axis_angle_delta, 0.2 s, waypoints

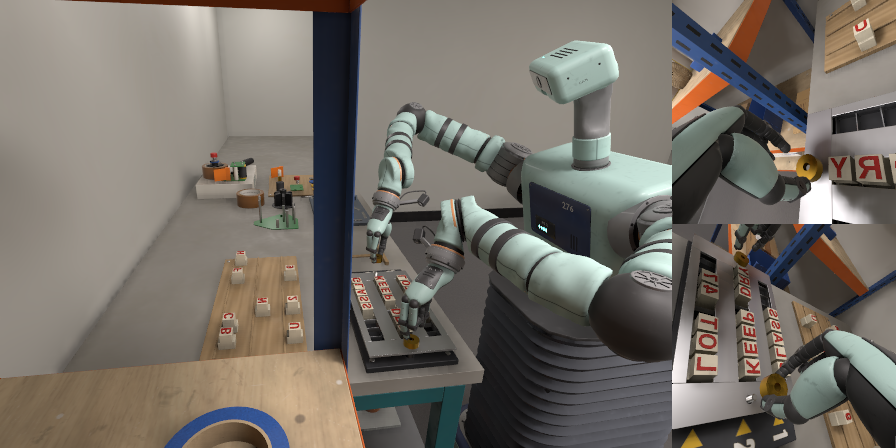R 520 -79 77, 0 0 -100, 68 74 0, 11, tips 13 23 104, 14 56 105, 6 38 53. L 519 173 65, 0 0 -100, -78 -63 0, 20, tips 13 -17 104, 13 -62 105, 5 -37 62. Base. Camera 744 680 470, -15 -92 -37, -99 16 2

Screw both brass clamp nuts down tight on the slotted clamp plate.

right position: 0.0 -0.1 -1.9; gripper: 0.0; thumb: 0.3 1.9 -0.6; index: 0.2 -1.8 -0.6; middle: 0.0 0.0 0.0
left position: 0.1 -0.1 -1.2; gripper: 2.0; thumb: 0.0 0.1 0.0; index: 0.0 0.0 0.0; middle: -0.1 0.0 0.0
base: 0.0 0.0 0.1
